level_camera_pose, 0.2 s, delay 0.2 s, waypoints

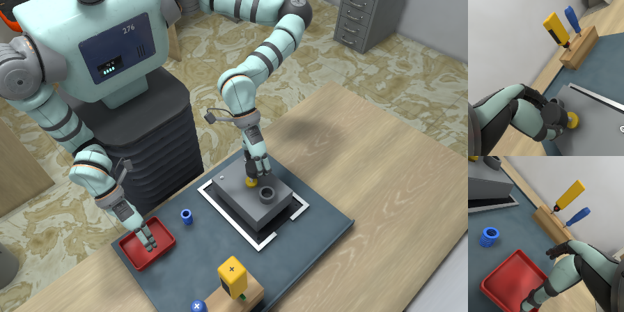R -269 774 373, 0 100 0, 66 0 -75, 81, tips 13 -10 103, 18 89 104, 3 90 105. L 15 708 515, 0 100 0, -50 0 87, 38, tips 15 -14 104, 17 -65 105, 3 -63 104. Base. Camera 877, -4 79 61, 100 5 0
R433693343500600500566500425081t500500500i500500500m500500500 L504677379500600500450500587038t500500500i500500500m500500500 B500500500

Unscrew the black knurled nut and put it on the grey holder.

L524680387500600500450500587023t500484497i500513498m501505499
